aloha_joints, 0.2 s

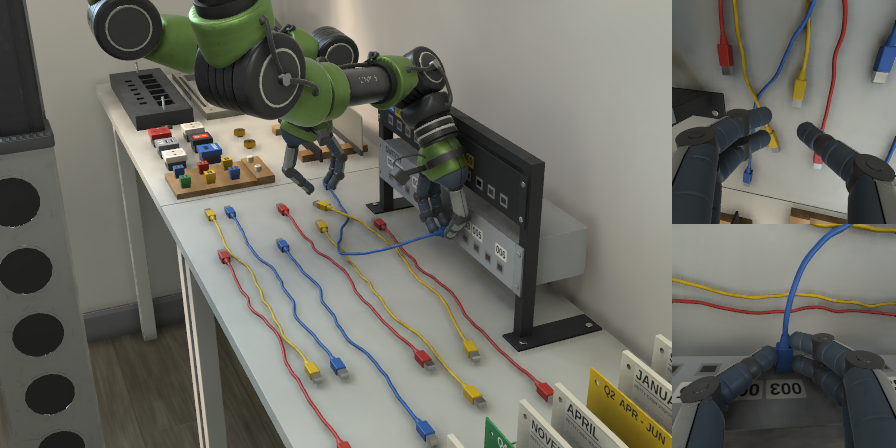R joints -29 10 71 -35 -90 -64, 494 -61 900, 9 9 -99, -15 99 8, 11, tips 0 -14 145, 12 13 146, -12 14 146. L joints -1 -5 86 -1 -111 0, 393 218 885, 18 1 -98, -98 4 -18, 22, tips 0 20 145, 12 -19 147, -12 -19 147. Torso joints 840. Base. Camera -118 -1195 1527, 32 84 -43, 93 -37 -3
[-0.024, -0.080, 1.505, -0.020, -1.943, -0.007, 0.17, 0.000, 0.020, 0.145, 0.012, -0.019, 0.147, -0.012, -0.019, 0.147, -0.501, 0.173, 1.240, -0.610, -1.565, -1.122, 0.08, 0.000, -0.014, 0.145, 0.012, 0.013, 0.146, -0.012, 0.014, 0.146, 0.840, 0.000, 0.000, 0.000]

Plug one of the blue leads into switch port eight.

[-0.024, -0.079, 1.504, -0.020, -1.943, -0.006, 0.17, 0.000, 0.020, 0.145, 0.012, -0.019, 0.146, -0.012, -0.019, 0.146, -0.506, 0.142, 1.325, -0.605, -1.616, -1.143, 0.15, 0.000, -0.019, 0.146, 0.012, 0.017, 0.147, -0.012, 0.017, 0.147, 0.840, 0.000, 0.000, 0.000]
